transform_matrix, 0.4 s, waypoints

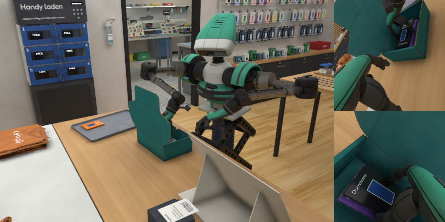R 492 14 60, 3 0 -100, 99 -10 3, 74, tips 14 4 124, 24 94 127, 7 93 125, -10 43 56, -22 42 51. L 430 279 151, 18 -3 -98, -53 84 -12, 96, tips 15 12 123, 23 -106 124, 6 -106 125, -10 -40 66, -21 -39 60. Base. Camera 1337 1035 706, -61 -71 -35, -76 65 -2
right matrix: 0.102 0.994 0.032 0.492 0.995 -0.102 -0.003 0.014 0.001 0.032 -0.999 0.060; gripper: 0.074; thumb: 0.014 0.004 0.124; index: 0.024 0.094 0.127; middle: 0.007 0.093 0.125; ring: -0.010 0.043 0.056; little: -0.022 0.042 0.051
left matrix: -0.832 -0.525 0.178 0.430 -0.537 0.843 -0.025 0.279 -0.137 -0.117 -0.984 0.151; gripper: 0.096; thumb: 0.015 0.012 0.123; index: 0.023 -0.106 0.124; middle: 0.006 -0.106 0.125; ring: -0.010 -0.040 0.066; little: -0.021 -0.039 0.060
base: 0.000 0.000 0.000

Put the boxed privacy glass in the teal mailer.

right matrix: 0.105 0.994 0.033 0.492 0.995 -0.105 -0.003 0.014 0.000 0.034 -0.999 0.056; gripper: 0.077; thumb: 0.014 0.003 0.124; index: 0.023 0.095 0.127; middle: 0.006 0.094 0.125; ring: -0.010 0.043 0.055; little: -0.021 0.041 0.051
left matrix: -0.832 -0.525 0.178 0.430 -0.537 0.843 -0.025 0.278 -0.137 -0.117 -0.984 0.150; middle: 0.005 -0.106 0.125
